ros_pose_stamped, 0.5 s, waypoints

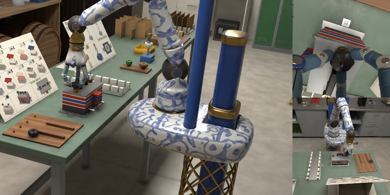R 451 125 988, 0 -1 -100, 98 -22 0, 31, tips 0 -22 146, 21 12 146, -21 12 146. Base. Camera -323 1637 1635, 27 -89 -38, -94 -32 8
pose: {position: {x: 0.4507, y: 0.1249, z: 0.9879}, orientation: {x: 0.780, y: 0.625, z: -0.003, w: 0.004}}
gripper: {position: 0.0313}
thumb: {thumb_x: 0.0000, thumb_y: -0.0223, thumb_z: 0.1458}
index: {index_x: 0.0215, index_y: 0.0120, index_z: 0.1459}
middle: {middle_x: -0.0207, middle_y: 0.0122, middle_z: 0.1458}
base: {forward: 0.0000, left: 0.0000, turn_left: 0.000}

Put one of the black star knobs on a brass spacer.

pose: {position: {x: 0.4502, y: 0.1241, z: 0.9856}, orientation: {x: 0.991, y: 0.135, z: -0.001, w: 0.004}}
gripper: {position: 0.0163}
thumb: {thumb_x: 0.0000, thumb_y: -0.0018, thumb_z: 0.1361}
index: {index_x: -0.0037, index_y: -0.0024, index_z: 0.1318}
middle: {middle_x: 0.0042, middle_y: -0.0012, middle_z: 0.1323}
base: {forward: 0.0002, left: 0.0000, turn_left: 0.000}
